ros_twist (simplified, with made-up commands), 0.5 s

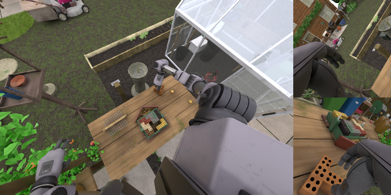R 304 -493 109, 0 0 -100, -24 97 0, 44, tips 15 17 125, 23 76 125, 5 76 125, -11 40 66, -27 37 60. L 480 200 422, 34 -2 -94, -63 74 -24, 72, tips 15 -4 124, 24 -90 126, 5 -90 125, -11 -40 66, -27 -38 59. Base. Head -60 69. Camera 188 -49 954, 18 -31 -93, -87 -50 0

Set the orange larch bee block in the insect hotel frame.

right_twist: {linear: {x: -0.001, y: 0.002, z: -0.019}, angular: {x: 0.00, y: 0.00, z: 0.00}}
right_gripper: {position: 0.044}
right_thumb: {thumb_x: 0.000, thumb_y: 0.000, thumb_z: 0.000}
right_index: {index_x: 0.000, index_y: 0.000, index_z: 0.000}
right_middle: {middle_x: 0.000, middle_y: 0.000, middle_z: 0.000}
right_ring: {ring_x: 0.000, ring_y: 0.000, ring_z: 0.000}
right_little: {little_x: 0.000, little_y: 0.000, little_z: 0.000}
left_twist: {linear: {x: 0.000, y: 0.000, z: 0.000}, angular: {x: 0.00, y: 0.00, z: 0.00}}
left_gripper: {position: 0.072}
left_thumb: {thumb_x: 0.000, thumb_y: 0.000, thumb_z: 0.000}
left_index: {index_x: 0.000, index_y: 0.000, index_z: 0.000}
left_middle: {middle_x: 0.000, middle_y: 0.000, middle_z: 0.000}
left_ring: {ring_x: 0.000, ring_y: 0.000, ring_z: 0.000}
left_little: {little_x: 0.000, little_y: 0.000, little_z: 0.000}
cmd_vel: {linear: {x: 0.000, y: 0.000}, angular: {z: 0.000}}
head: {pan: 0.00, tilt: 0.00}
